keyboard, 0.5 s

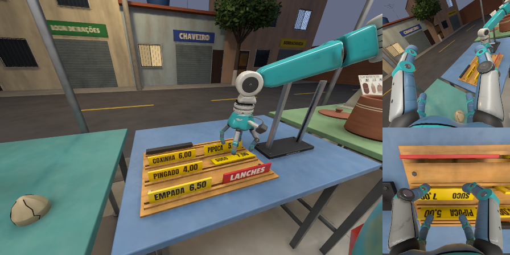R 166 257 394, 0 100 1, -88 0 48, 82, tips 0 -47 123, 47 0 123, 0 48 123, -48 0 123. L -344 -57 74, 43 7 90, 86 -33 -39, 126, tips 0 73 123, 73 0 123, 0 -73 123, -73 0 123. Base. Head -37 25. Camera 338, 0 43 90, 100 0 0

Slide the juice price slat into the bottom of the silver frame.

R> d2 f38 w13 k7 l2
